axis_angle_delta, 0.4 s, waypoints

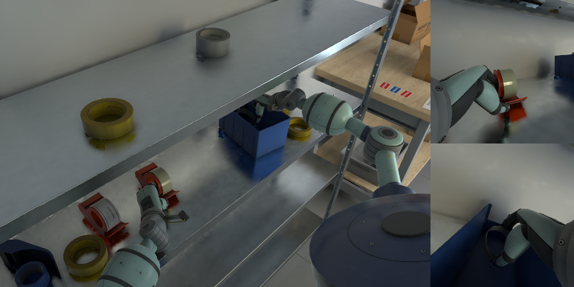R 715 -518 77, 37 18 -91, 91 -25 32, 78, tips 15 -1 124, 24 92 125, 6 92 125, -10 43 55. L 654 -52 34, 34 -63 -70, -87 7 -49, 15, tips 15 -26 124, 15 -68 126, 6 -45 63, -10 -43 56. Camera 3 425 887, 53 -57 -63, -72 -70 3

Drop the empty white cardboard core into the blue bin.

right position: 0.0 0.0 0.0; gripper: 8.6; thumb: 0.0 -0.5 0.0; index: 0.0 0.7 0.0; middle: 0.0 0.7 0.0; ring: 0.0 0.0 0.1
left position: 0.0 0.0 -0.1; rotation: 0.14 0.99 -0.04 0.3; gripper: 0.0; thumb: 0.4 -2.2 -0.7; index: 0.3 2.3 -0.7; middle: 0.0 0.0 0.0; ring: 0.0 0.0 0.0
